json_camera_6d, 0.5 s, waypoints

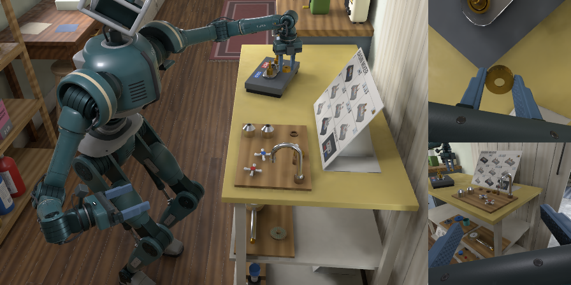R -207 144 1105, 84 -30 45, 53 29 -80, 110. L 304 -316 1765, 5 80 60, 99 -13 9, 36. Base. Camera 952, -5 -80 -60
{"right": {"position": [-0.207, 0.144, 1.105], "rotation": [-0.109, -0.910, -0.400, 0.526, 0.289, -0.800], "gripper": 0.110}, "left": {"position": [0.304, -0.316, 1.765], "rotation": [-0.144, -0.589, 0.795, 0.988, -0.127, 0.086], "gripper": 0.036}, "base": [0.000, 0.000, 0.000]}

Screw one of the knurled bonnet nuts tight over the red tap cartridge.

{"right": {"position": [-0.207, 0.144, 1.105], "rotation": [-0.108, -0.910, -0.400, 0.526, 0.289, -0.800], "gripper": 0.110}, "left": {"position": [0.289, -0.434, 1.882], "rotation": [-0.585, -0.467, 0.663, 0.810, -0.379, 0.447], "gripper": 0.025}, "base": [0.000, 0.000, 0.000]}
